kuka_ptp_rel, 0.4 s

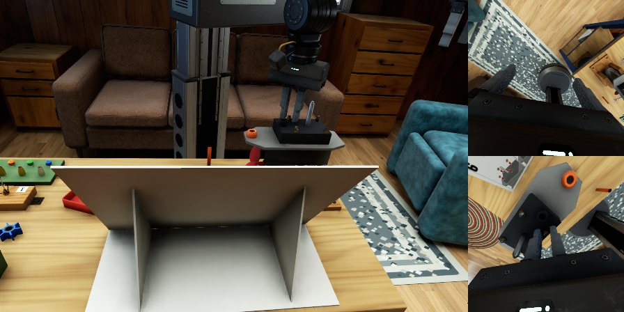R joints 103 22 -112 107 -70 6 60, 497 -160 212, 0 0 -100, -91 -40 0, 17. L joints 123 22 -130 78 -71 35 141, 608 281 369, 0 0 -100, 0 -100 0, 110. Torso joints 813. Base. Camera 899 -651 484, -64 55 -54, 60 79 8

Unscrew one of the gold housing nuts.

R: PTP_REL {A1 0.24, A2 -0.27, A3 -0.20, A4 -0.11, A5 -0.06, A6 0.21, A7 50.18}
L: PTP_REL {A1 0.14, A2 -0.01, A3 -0.02, A4 -0.03, A5 -0.09, A6 0.12, A7 -0.08}
SET_torso({t1 -1.3})
